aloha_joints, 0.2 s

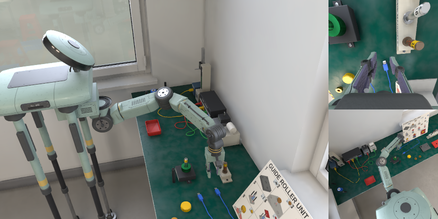R joints 1 107 102 70 -110 -86 -152, 734 -362 85, -1 1 -100, 99 -10 -1, 34. Torso joints 612. Base. Camera 361 -1349 1175, 12 82 -56, 98 -19 -6
[0.021, 1.866, 1.778, 1.214, -1.925, -1.496, -2.657, 0.28, 0.612, 0.000, 0.000, 0.000]

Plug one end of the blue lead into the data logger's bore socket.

[0.180, 1.825, 1.815, 1.029, -1.914, -1.501, -2.790, 0.28, 0.612, 0.000, 0.000, 0.000]
